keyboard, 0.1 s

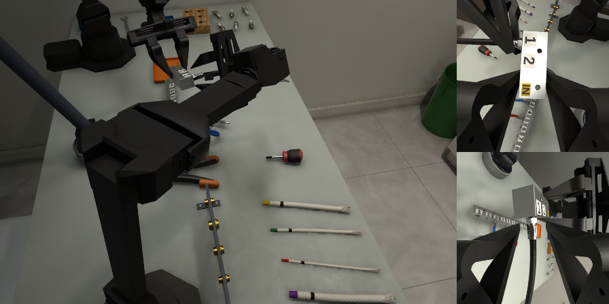R -64 432 584, -71 49 51, -22 -84 50, 35. L -114 438 607, 33 71 -63, -88 -1 -48, 30. Camera 672, 0 76 65, 100 0 0

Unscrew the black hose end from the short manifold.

R> r1 k7 l4 x1 L> x4
